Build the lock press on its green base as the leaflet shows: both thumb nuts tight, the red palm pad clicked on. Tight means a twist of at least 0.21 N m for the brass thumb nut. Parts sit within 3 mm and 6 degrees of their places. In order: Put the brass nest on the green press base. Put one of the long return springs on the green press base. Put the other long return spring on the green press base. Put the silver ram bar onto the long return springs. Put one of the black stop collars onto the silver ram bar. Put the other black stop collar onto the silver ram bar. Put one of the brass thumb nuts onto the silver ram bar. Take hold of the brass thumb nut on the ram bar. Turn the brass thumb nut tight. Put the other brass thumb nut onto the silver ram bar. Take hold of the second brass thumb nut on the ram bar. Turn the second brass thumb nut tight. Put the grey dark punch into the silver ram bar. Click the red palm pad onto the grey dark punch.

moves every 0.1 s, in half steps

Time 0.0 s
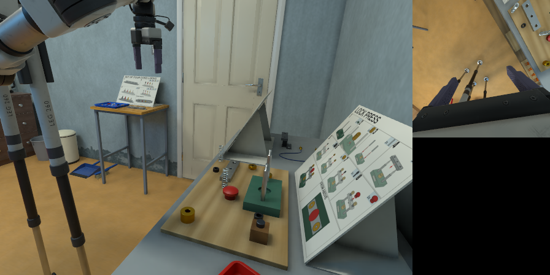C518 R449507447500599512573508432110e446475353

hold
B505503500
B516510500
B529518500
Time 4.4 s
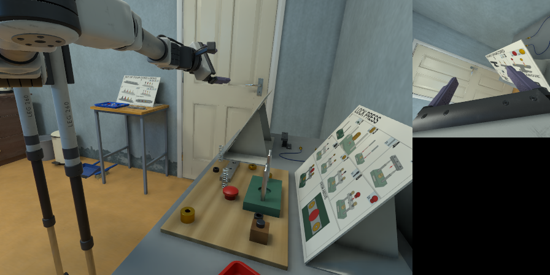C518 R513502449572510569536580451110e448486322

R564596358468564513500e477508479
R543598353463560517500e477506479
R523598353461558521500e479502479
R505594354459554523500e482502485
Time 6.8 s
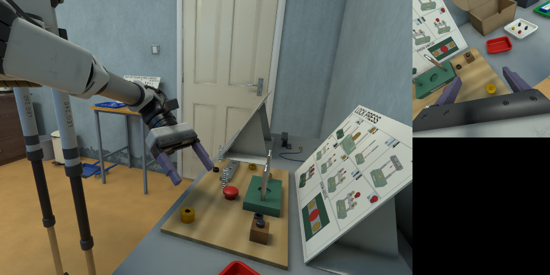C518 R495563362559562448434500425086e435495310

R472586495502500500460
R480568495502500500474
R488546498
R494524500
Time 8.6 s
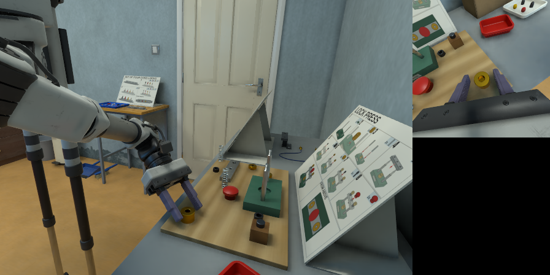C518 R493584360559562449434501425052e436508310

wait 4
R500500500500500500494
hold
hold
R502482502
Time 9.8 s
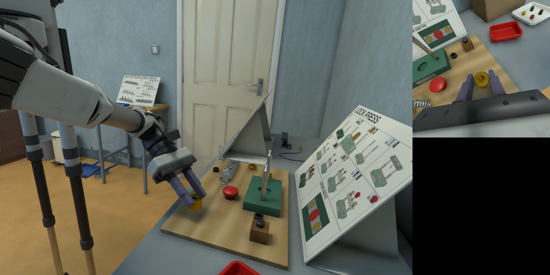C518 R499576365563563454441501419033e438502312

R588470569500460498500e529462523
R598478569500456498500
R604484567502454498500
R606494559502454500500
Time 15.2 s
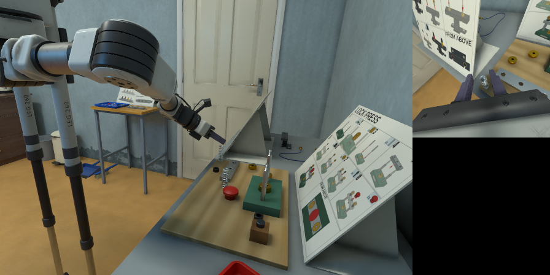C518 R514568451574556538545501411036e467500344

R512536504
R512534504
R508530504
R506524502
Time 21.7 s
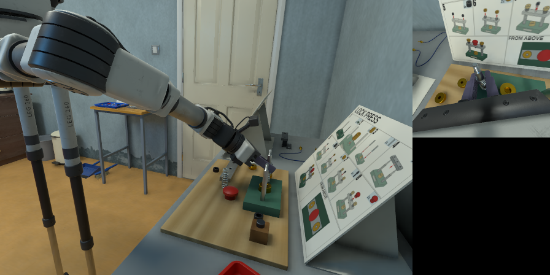C518 R549573402583556507509500400018e456501328

hold
hold
R496496500
R484486498
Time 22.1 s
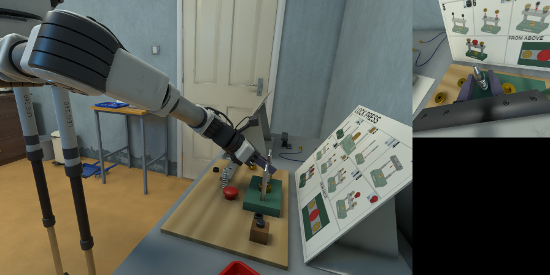C518 R549572402582556507509500400031e456500328

R468476497500500502500
R456468497
R440470496
R416478495500498502500
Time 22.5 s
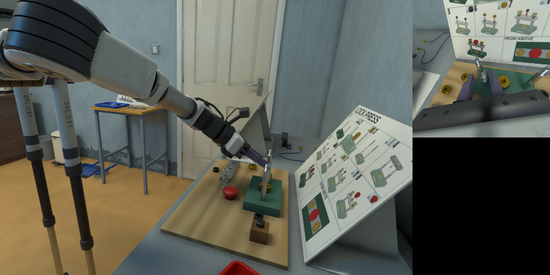C518 R540566401582557508509500400031e452495324

R400486495500498504506
R396496497
R408508499500498502500
R432516498
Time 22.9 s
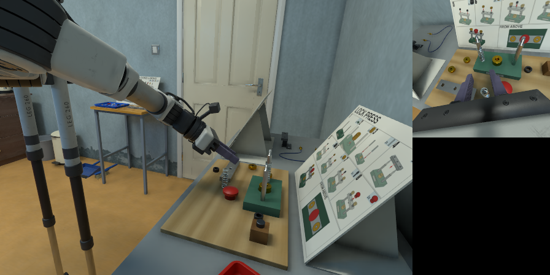C518 R520565400581558509510501401037e444493317

R460514499500500502500
R482508499
R496504500
hold
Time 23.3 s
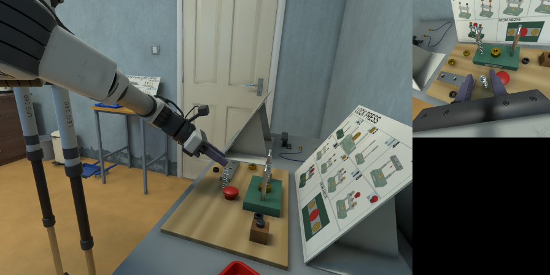C518 R514567400581559509510501401037e442495315

hold
R506516502
R512532502
R514544502
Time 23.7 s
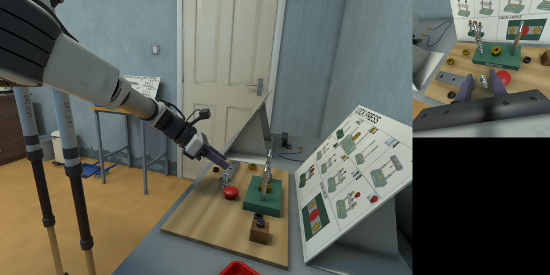C518 R516570400581559509510501401037e443497316

R514544502
R512536502500498498500
R508526500
hold
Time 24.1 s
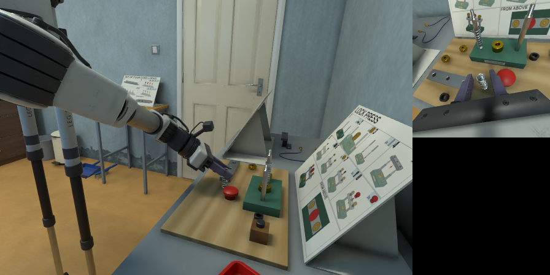C518 R518578401581558510511501401037e445504317

R502504500
hold
R500500500500500500478
hold
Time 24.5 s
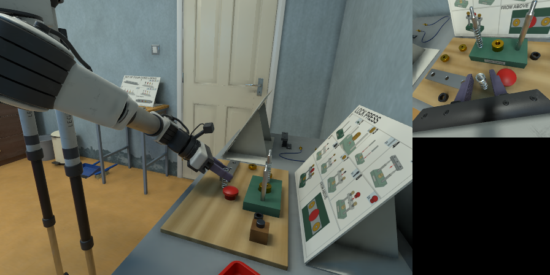C518 R518578401581558510511501401037e445504317

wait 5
R500500500500500500496
hold
hold
hold
hold
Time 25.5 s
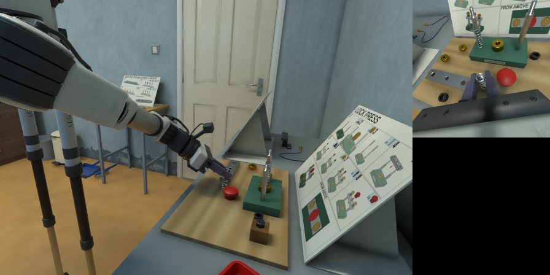C518 R518578401581558510511501401018e445504317

R500482500
R504462496500502500500
R513442480500506500500
R523430465500508500500
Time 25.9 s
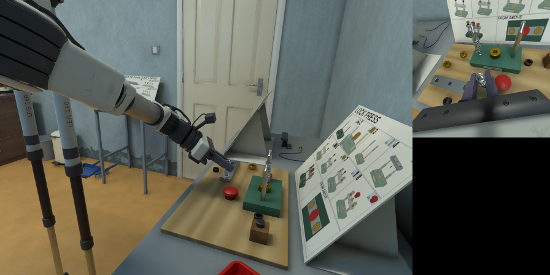C518 R519571399581558508509501400018e444499316

R534420451500510500500
R542414443500512500500
R548416435502514500500
R552420436502514500500e472428501
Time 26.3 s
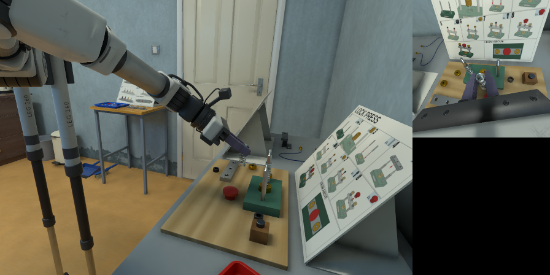C518 R529552386581558501500501400018e438484314

R554432440500512500500e480452501
R552448448500510500500e486490494
R543474461500508500500e496514492
R535494477
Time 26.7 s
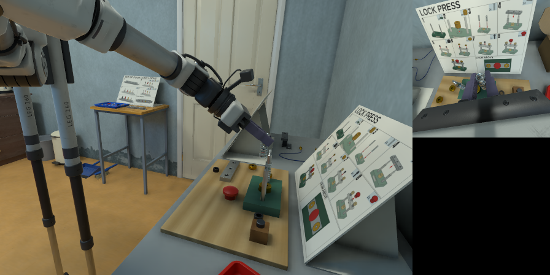C518 R539544376581559495493501400018e435479314

R520502491
hold
hold
hold
R500512500
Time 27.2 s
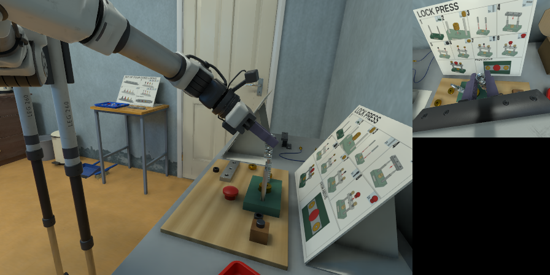C518 R541544375581558495493501400018e436480314

R500522500
R500528498498502500500
R500530498
R500530500500500500500
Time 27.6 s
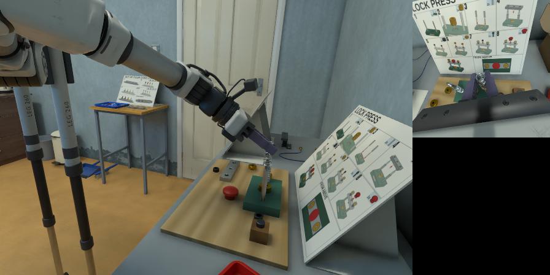C518 R541549375581558494492500400018e437484314

R500532500
R500542498
R500556498
R500566500
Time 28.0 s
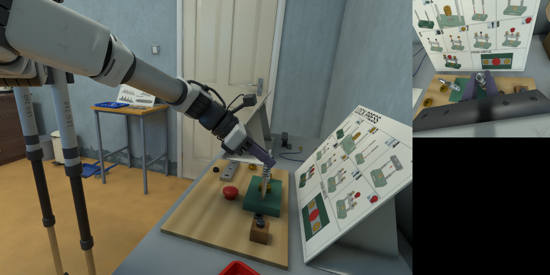C518 R541558375581558494493501400018e438491313

R498568500
R500556500
R500542500
R498530500
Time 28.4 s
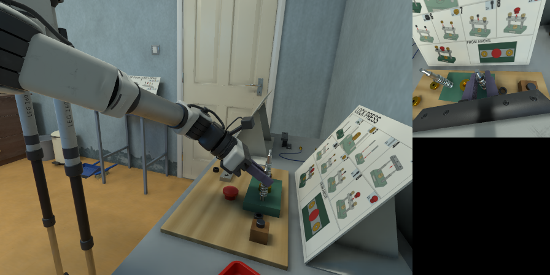C518 R541569375581558494493501400018e440500313

R498522500
R500510500
R500504500
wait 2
R500502500500500502513
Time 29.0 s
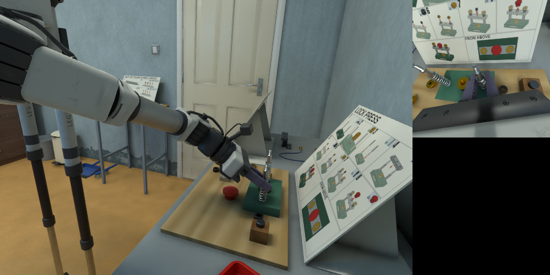C518 R541573375581558494493501400018e440502313

hold
hold
R500502500500500500500
hold
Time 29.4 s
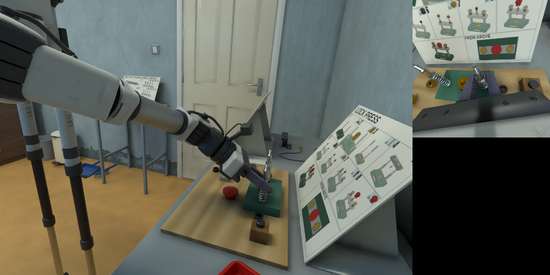C518 R540573375581559494493500400023e440502313

hold
R494492500
R480480501
R470472505500506502500
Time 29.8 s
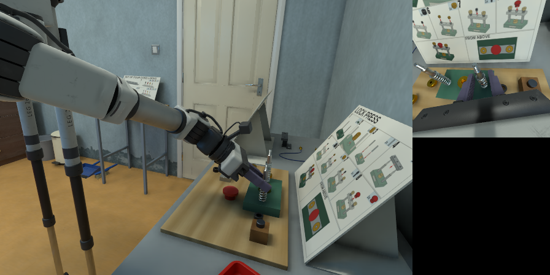C518 R539571375581559494493500400031e439501312

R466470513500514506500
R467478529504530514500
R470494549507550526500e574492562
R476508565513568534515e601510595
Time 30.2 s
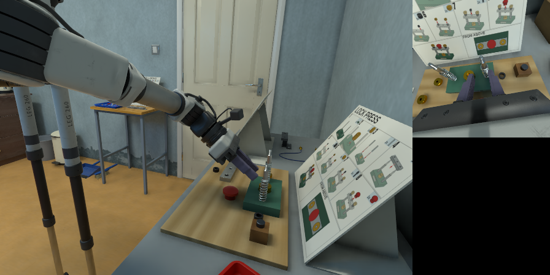C518 R532567380572567480472501404031e446497318

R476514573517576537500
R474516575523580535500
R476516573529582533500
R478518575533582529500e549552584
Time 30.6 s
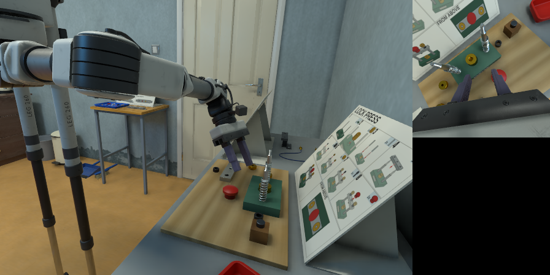C518 R528570393540584462430501429046e464506338

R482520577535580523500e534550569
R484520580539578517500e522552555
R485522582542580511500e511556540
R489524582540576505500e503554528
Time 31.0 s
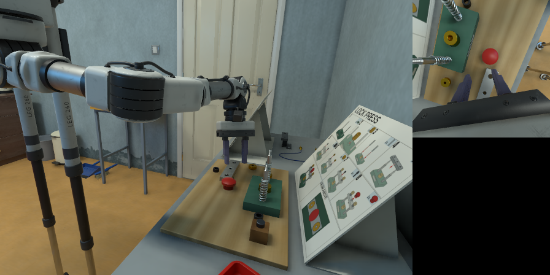C518 R523574412503597477401500487046e469517350

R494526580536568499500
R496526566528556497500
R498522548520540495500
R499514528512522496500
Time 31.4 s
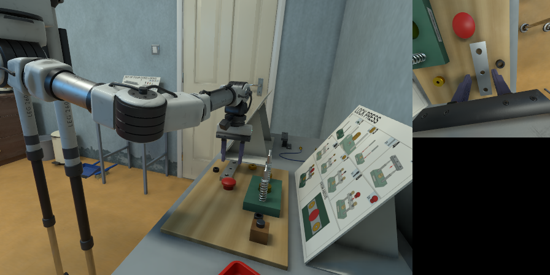C518 R522579425499600498404499529046e468526354

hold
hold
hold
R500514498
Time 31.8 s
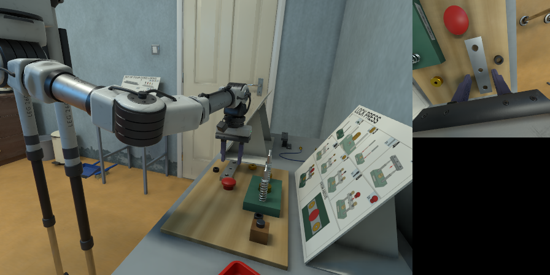C518 R522580427499600500405499532046e468527354

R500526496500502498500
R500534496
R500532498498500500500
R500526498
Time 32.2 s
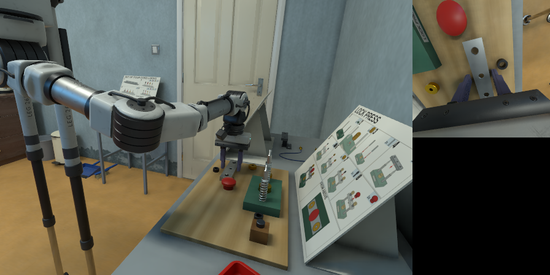C518 R522587426500600500405500532046e467530354

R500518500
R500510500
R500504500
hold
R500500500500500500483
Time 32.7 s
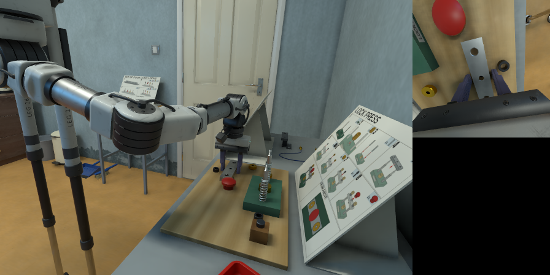C518 R522589426500600500405500532046e467532354

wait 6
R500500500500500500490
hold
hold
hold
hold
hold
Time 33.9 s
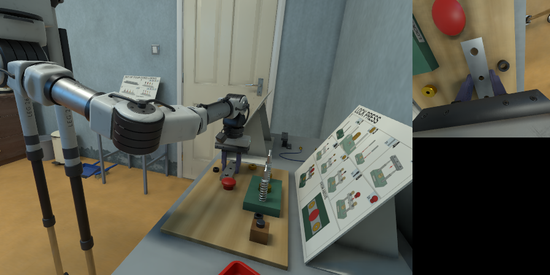C518 R522589426500600500405500532036e467532354

R500484500
R502462498e504478494
R504436488e506464488
R509418476e505458482
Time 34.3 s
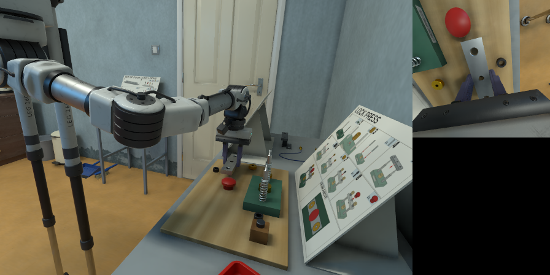C518 R523580425500600500405500532036e468528353

R515412456e501456474
R522412439e497458470
R530420425e491458464
R535430417e489460464
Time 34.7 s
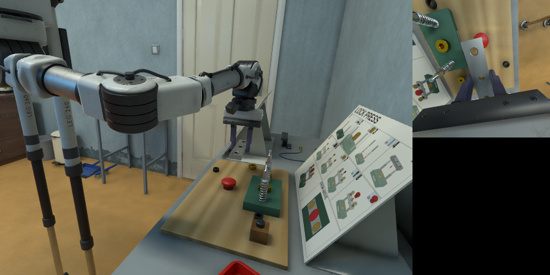C518 R527564414500600500405500532036e467519347

R539442411e487466466
R543450409e489466472
R545464415e493474482
R544478427e496476490
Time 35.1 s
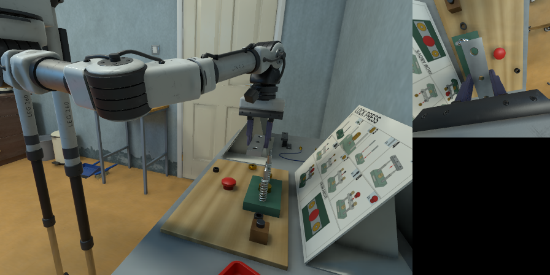C518 R537553393499600500405499532036e465512341

R540496449
R531504471500500498500
R516506489
hold
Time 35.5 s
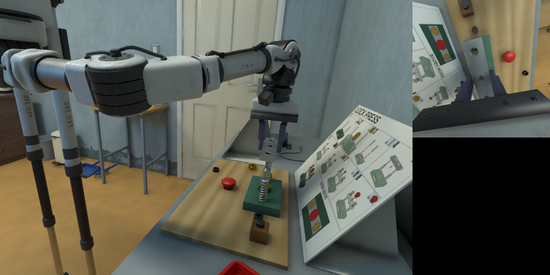C518 R542554387500600500405500532036e465510342

hold
hold
R500510500
R502520500
R502522500
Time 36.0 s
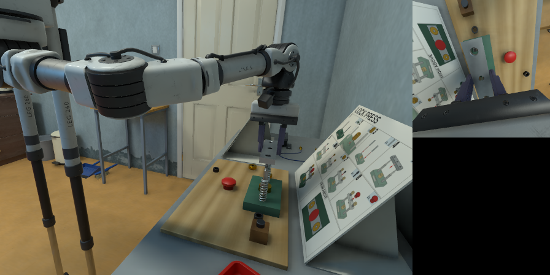C518 R542556387500600500405500532036e465512342

R500520500
R498518500
R500518500
R500520500
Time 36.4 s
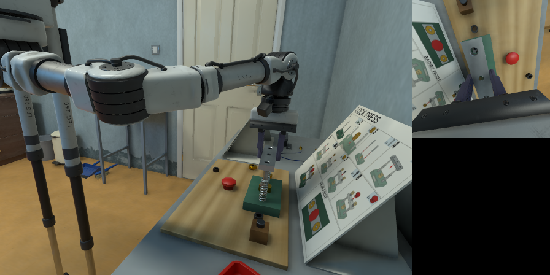C518 R542561387500600500405500532036e465514342

R500520500
R500520500
R500520500
R500522500
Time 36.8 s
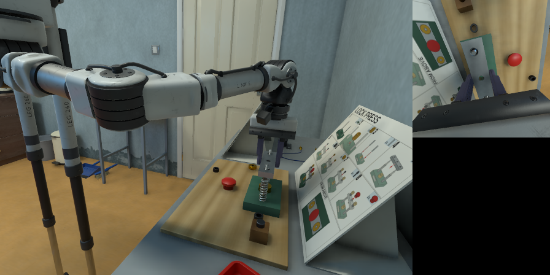C518 R542565388500600500405500532036e465517342

R500520500
R500512500
hold
hold
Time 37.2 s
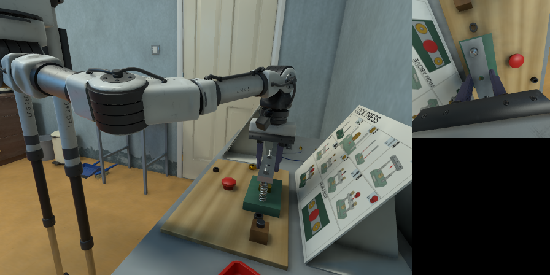C518 R542568388500600500405500532036e464518342

R500502500500502500512
hold
R500504500500500500500
hold
